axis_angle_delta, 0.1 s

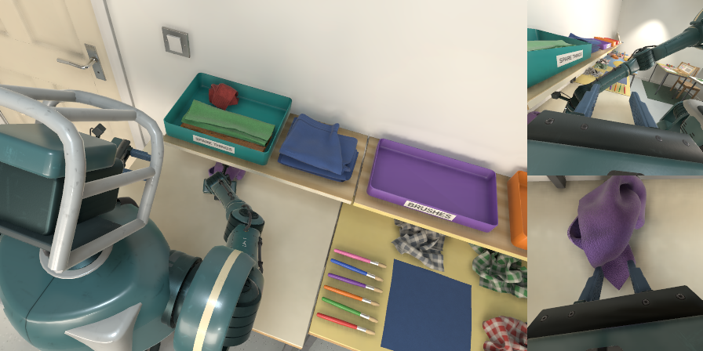R 588 20 30, 46 13 -88, 29 -96 0, 43. L 383 145 347, 10 -99 -8, -99 -10 -1, 54. Base. Camera -127 -306 1167, 59 14 -80, 33 -94 7

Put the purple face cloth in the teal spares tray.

right position: 0.2 0.1 -0.6
left position: 0.0 0.0 0.0
